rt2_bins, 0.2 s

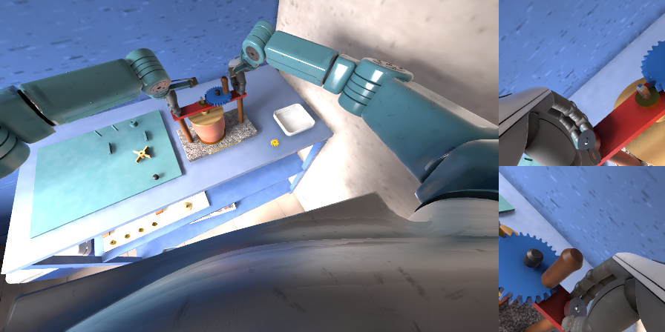R 649 -131 198, 1 0 -100, 97 23 1, 20, tips 16 26 124, 24 61 126, 7 62 125. L 600 105 198, -1 0 -100, -97 -23 1, 20, tips 15 -28 124, 24 -64 125, 6 -62 125. Base. Camera 101 -17 625, 46 -13 -88, -27 -96 0

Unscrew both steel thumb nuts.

0 128 128 127 128 130 184 242 127 123 130 129 131 129 128 130 129 128 128 128 128 128 183 242 127 133 131 128 126 129 128 126 129 128 128 128
